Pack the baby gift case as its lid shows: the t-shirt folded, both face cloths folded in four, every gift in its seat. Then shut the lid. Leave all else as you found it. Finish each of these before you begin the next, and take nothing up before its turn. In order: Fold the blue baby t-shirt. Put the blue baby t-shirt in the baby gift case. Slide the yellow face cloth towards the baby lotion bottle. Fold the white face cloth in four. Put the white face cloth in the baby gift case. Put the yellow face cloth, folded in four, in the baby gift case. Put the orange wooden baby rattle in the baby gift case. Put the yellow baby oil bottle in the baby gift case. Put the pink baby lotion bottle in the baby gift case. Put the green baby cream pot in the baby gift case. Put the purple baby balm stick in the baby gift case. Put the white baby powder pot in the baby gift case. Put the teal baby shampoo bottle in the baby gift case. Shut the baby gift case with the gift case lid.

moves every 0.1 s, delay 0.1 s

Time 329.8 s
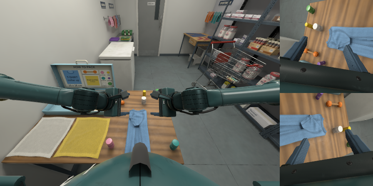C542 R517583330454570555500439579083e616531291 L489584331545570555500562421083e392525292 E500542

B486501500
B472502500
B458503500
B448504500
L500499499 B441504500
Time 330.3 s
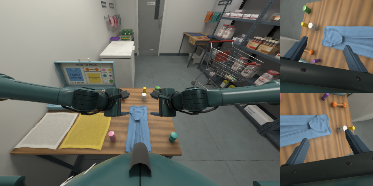C542 R517583330454570555500439579083e616531294 L489584331545570555500562421083e392525294 E500542

B439504500
B441504500
B447504500
B457503500
B469502500
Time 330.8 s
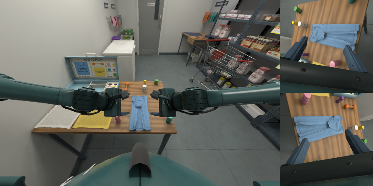C542 R517583331454570555501438579083e616531294 L489584331545570555500562422083e392525295 E500542

B483501499
hold
hold
hold
R500500500
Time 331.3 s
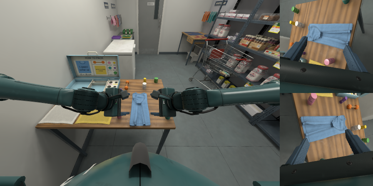C542 R517583330454570555501439579083e616531291 L489584331545570555500562421083e392525291 E500542

hold
hold
hold
hold
R500503500 L500503500
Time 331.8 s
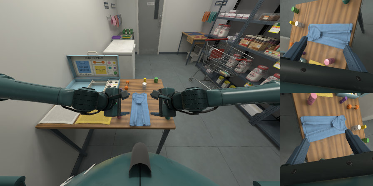C542 R517583330454570555501439579083e616531291 L489584331545570555500562421083e392525292 E500542

R500508500e500508500 L500508500e500508500
R500514500e500514500 L500514500e500514500
R500518500e500518500 L500518500e500518500
R500522500e500521500 L500522500e500521500
R500526500e500525500 L500526500e500525501
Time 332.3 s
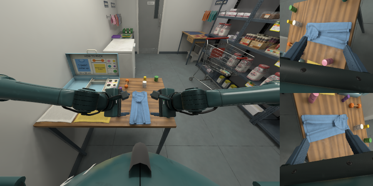C542 R517584331454570555501439579083e616531292 L489585331545570555500562421083e392525292 E500542

R500523500e500523500 L500523500e500523500
R500522500e500521500 L500521500e500522500
R500520500e500520500 L500520500e500520500
R500520500e500520500 L500520500e500520500
R500519500e500519500 L500519500e500519500
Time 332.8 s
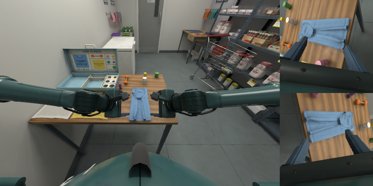C542 R517585331454570555501439579083e616532292 L489586331545570555500562421083e392526292 E500542

R500518500e500519500 L500519500e500519500
R500517500e500518500 L500518500e500518500
R500518500e500518500 L500518500e500518500
R500518500e500518500 L500518500e500518500
R500518500e500518500 L500518500e500518500
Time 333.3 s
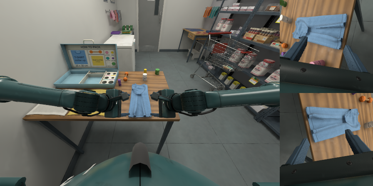C542 R517585331454570555501439579083e616532292 L489586331545570555500562421083e392526292 E500542

R500518500e500518500 L500518500e500518500
R500519500e500518500 L500518500e500518500
R500518500e500518500 L500517500e500517500
R500517500e500517500 L500517500e500517500
R500516500e500517500 L500517500e500517500
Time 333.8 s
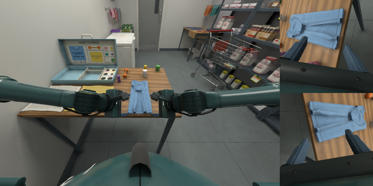C542 R517585331454570555501439579083e616532292 L489586331545570555500562421083e392526292 E500542

R500516500e500517500 L500517500e500517500
R500517500e500517500 L500517500e500517500
R500517500e500516500 L500517500e500517500
R500515500e500516500 L500515500e500516499
R500511500e500513499 L500511500e500512499
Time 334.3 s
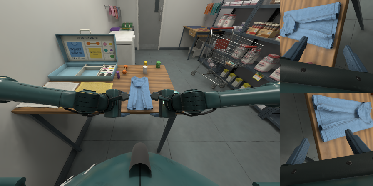C542 R517585331454570555501439579083e616532292 L489586331545570555500562421083e392526292 E500542

R500506499 L500505500e500507499
hold
R500500500
hold
hold
R499504501 L500504500
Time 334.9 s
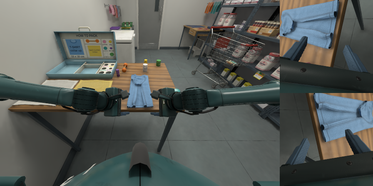C542 R517583330454570555501439579083e616531291 L489584331545570555500562421083e392525292 E500542

R499508501501500500500 L501508501501500500500
R498513502502500500500 L502514502502500500500
R498518502503500499500 L502518503502500500500
R497521503503500499500 L502521503503500500500
R497522503503500500500 L503522503503500500500
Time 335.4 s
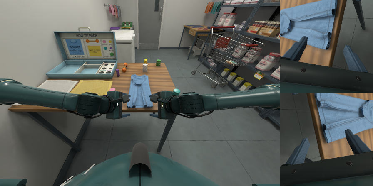C542 R516588331455569557500437577083e615535293 L489590332545569556500563423083e392530293 E500542

R498521503503500500500 L503521503503500500500e505516506
R498519502502499500500e498510502 L502519503e505512504
R499515502e498508501 L501515502501500500500
R499511501501500500500e498508501 L500512500
R500510500 L500510500
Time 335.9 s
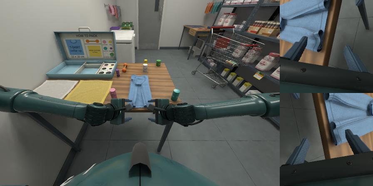C542 R515598333454566559500434575083e613543294 L491600333546566559500567425083e395538296 E500542

R500507501 L500507501
R500505501 L500505501
R500504500 L500504500
hold
hold
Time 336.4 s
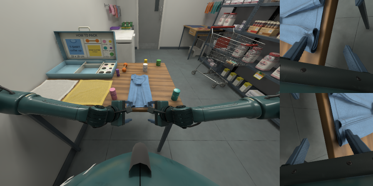C542 R515601333454566560500433574083e612545294 L491603334545566559500567426083e395541296 E500542

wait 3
L500501501
hold
L500501501500500500500
hold
hold
R500501499 L500501499
R500501497499500499500 L500501497
R500501494 L500500493
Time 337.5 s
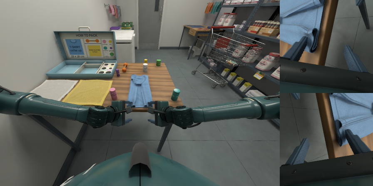C542 R515601333454566560500433574083e612545294 L491603334545566560500567426084e395541296 E500542

R500501491499500500496 L500500491499500500496
R500500489 L500500490
R500501488498500500497 L500499489499500500496
R500501490 L500500489
R500501490498500500500 L500500491498500500500e501496501
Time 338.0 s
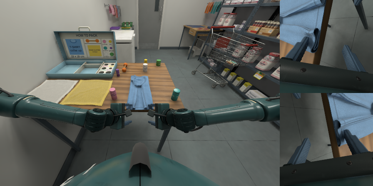C542 R515601329455566560500433574077e613546294 L491603329545566560500567426078e394542295 E500542

R500501492 L500500493
R500501494 L500500495
hold
hold
hold
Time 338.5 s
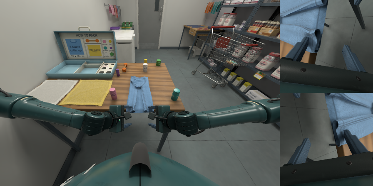C542 R515601326455567559500434575077e613546293 L490602326545567559500566425077e394541295 E500542

hold
R499500500499500500494 L501500500500500500494
R499499500499500500483 L501498500500500500483
R499498499 L501497500
R500498499498500500485 L500498500499499500486
R500498500 L500498501
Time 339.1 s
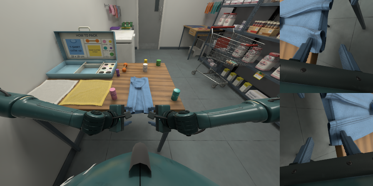C542 R515600325455567559500434575056e613546293 L491601326545567559500566425057e394541295 E500542

R499496502499500500488 L500497502499500501488
R499495503 L500495503
R500495504500500500488 L500495504500500500488
R500496504 L500496504
R500496504500500500489e500494501 L500496504500500500489
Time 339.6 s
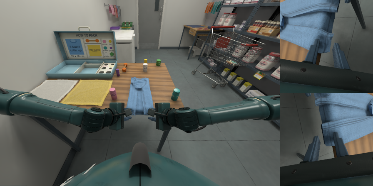C542 R515598326455568558500435576029e613544294 L491599327545568559500565424030e394539295 E500542

R500496504e501493501 L500496505
R500496504500500500490e500494501 L501496505500500500489
R500497504 L501496504
R500496505500500500494 L500496504500500500494
R500496505500500500495 L499496504500500500495
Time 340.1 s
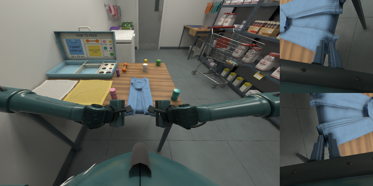C542 R515596329455568558500435576007e613542294 L491597329545568559500565424006e394537296 E500542

R500497504500500500495 L500497504
L500498502
hold
hold
R500500500
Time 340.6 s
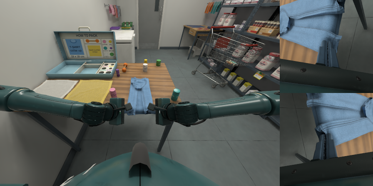C542 R515595330455568558500435576002e613541294 L491596331545568559500565424000e394536295 E500542

hold
R500499500 L500500500
hold
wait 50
L500499500
hold
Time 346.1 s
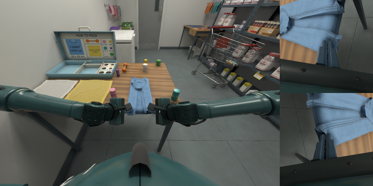C542 R515595330455568558500435576002e613540294 L491596331545568559500565424000e394536295 E500542

hold
hold
R500499501500500500510 L500500501500500500506
R500498501500500500508 L500499501500500500509
R500497502 L500498502
R500496503501500501507 L500497502500500499508
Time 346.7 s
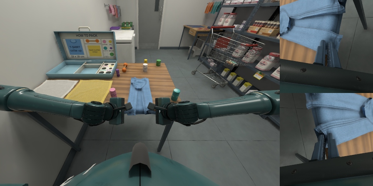C542 R515594330455568558500435576010e613540294 L491596331545568559500565424009e394536295 E500542

R500495503 L500496503
R500495503501500500510 L500495502500500500509
R500493502500500500500 L500494501
R500492500499500500511 L500492500500501500511
R500489498 L499489498
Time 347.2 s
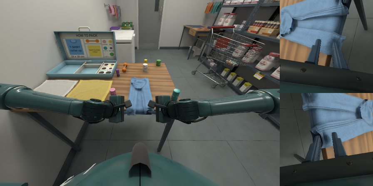C542 R515592331454567558500434576026e613539294 L491593332545567559501565424026e394534295 E500542

R500488496499500500514 L500488496499500500514
R500490495 L500490495
R500493495500500500516 L500493495499500500516e500492499
R500496494 L500496494
R500498493500500500509 L500498493500500500509
